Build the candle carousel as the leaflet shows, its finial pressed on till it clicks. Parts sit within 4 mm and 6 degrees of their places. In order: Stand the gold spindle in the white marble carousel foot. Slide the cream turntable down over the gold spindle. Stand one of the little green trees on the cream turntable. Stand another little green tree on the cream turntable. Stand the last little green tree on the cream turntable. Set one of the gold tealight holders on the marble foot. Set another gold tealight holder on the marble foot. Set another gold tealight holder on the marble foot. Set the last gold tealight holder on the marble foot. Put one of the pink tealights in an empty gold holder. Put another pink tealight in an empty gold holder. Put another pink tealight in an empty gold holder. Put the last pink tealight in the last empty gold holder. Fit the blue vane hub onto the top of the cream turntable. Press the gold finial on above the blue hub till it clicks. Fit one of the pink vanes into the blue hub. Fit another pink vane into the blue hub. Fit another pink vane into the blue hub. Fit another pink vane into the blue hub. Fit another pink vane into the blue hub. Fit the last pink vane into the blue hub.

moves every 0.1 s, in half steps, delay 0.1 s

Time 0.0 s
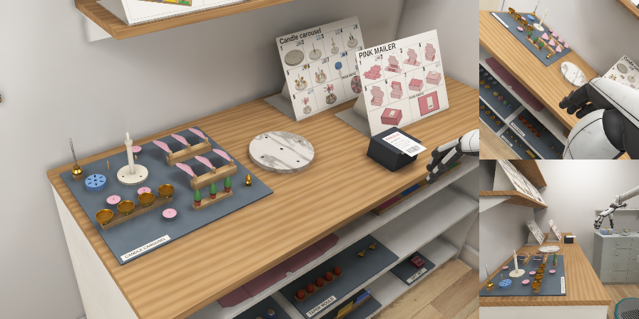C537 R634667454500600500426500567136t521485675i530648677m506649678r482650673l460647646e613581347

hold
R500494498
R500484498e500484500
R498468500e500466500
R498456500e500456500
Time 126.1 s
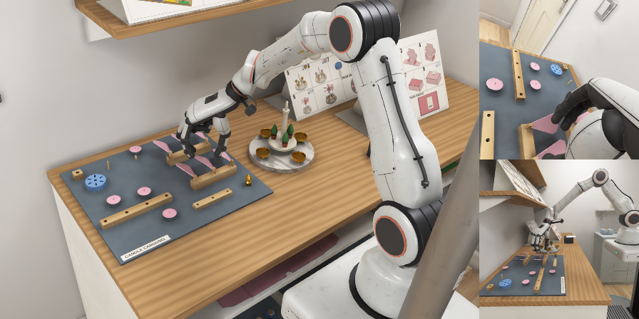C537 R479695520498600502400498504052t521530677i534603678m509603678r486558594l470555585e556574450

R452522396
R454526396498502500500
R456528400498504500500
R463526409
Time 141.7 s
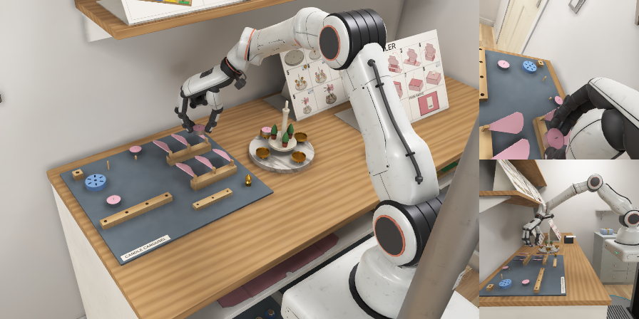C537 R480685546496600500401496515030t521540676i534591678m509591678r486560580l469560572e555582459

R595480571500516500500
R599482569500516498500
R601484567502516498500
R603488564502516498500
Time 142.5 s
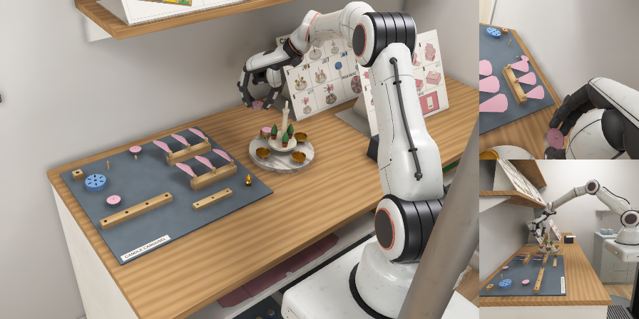C537 R525681573496600501408496539030t521540676i534591678m509591678r486560580l469560572e573585467

R614520533502520498500
R611532521502520498500
R601546506502518498500
R584556492502514498500
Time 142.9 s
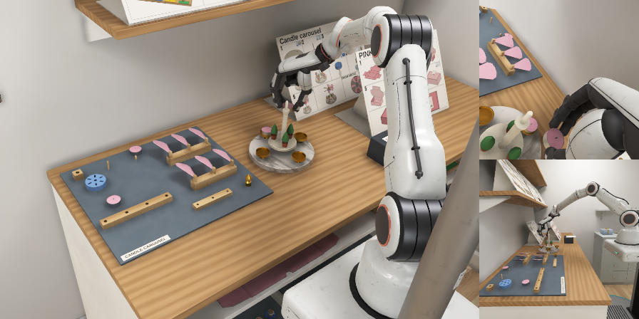C537 R550688579497600502415496552030t521540676i534591678m509591678r486560580l469560572e582586468

R556562478500510498500
R531564471500506498500
R507552471502504498500
R495536474
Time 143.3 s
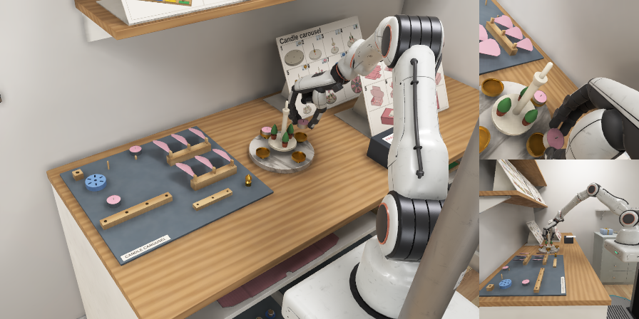C537 R558702574497600502418496557030t521540676i534591678m509591678r486560580l469560572e585586468

R492516485
hold
hold
hold
hold
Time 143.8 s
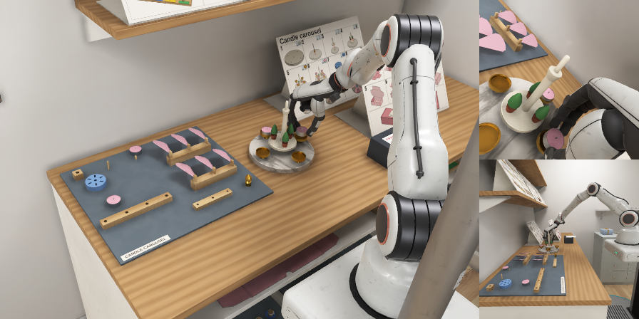C537 R557704572498600503418497557030t521540676i534591678m509591678r486560580l469560572e585586468

hold
R497498494
hold
hold
hold
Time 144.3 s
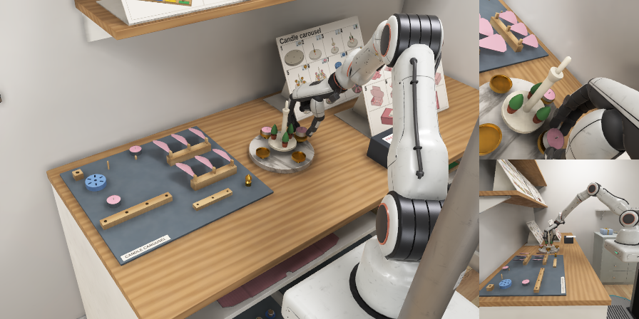C537 R557704572498600503418497557030t521540676i534591678m509591678r486560580l469560572e585586468

R500504498
R498510498498500498500
R498512498
R500506498
R502504496
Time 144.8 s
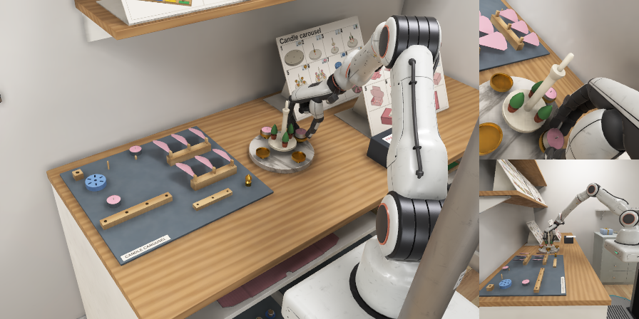C537 R556706572498600501418498557030t521540676i534591678m509591678r486560580l469560572e584587469

R500504496
R500504496
hold
hold
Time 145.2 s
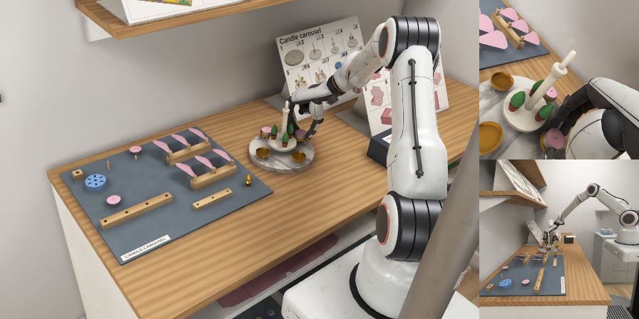C537 R556707572498600502418498557030t521540676i534591678m509591677r486560580l469560572e584587469

Rt501505499i500497499m500498499
R502500496t501500500i500499500m500499500
Rt500499500i500501500m500501500
R500498496t500499500i500502500m500502500
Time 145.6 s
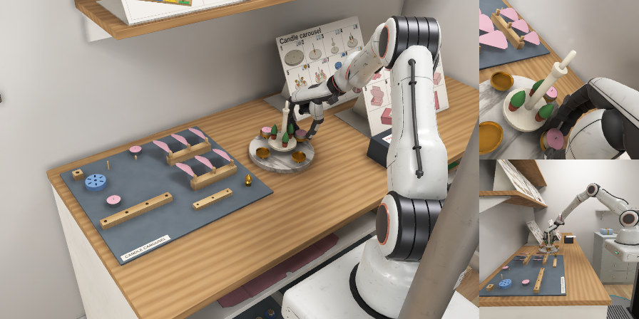C537 R556707572498600502418498557032t521538677i534592678m509591677r486560580l469560572e584587469

R500496496t500498500i500503500m500503500
R500492498t500497500i500503500m500504501
R500480498t500494500i500507500m500508501r500500504l501498504
R498466500t500496500r500498505l500498504
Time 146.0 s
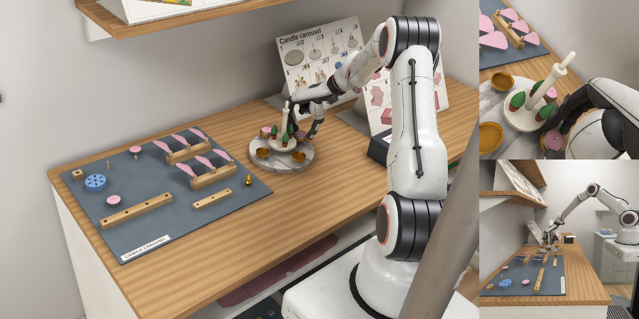C537 R556706572498600501418498557038t521536677i534595678m509595678r486560580l469560572e584587469

R486462505m500504500r500496506l501497508
R469464515r500498507l500499505
R446470523r500499506l500500504
R426472529502500500500r500501505l501500502
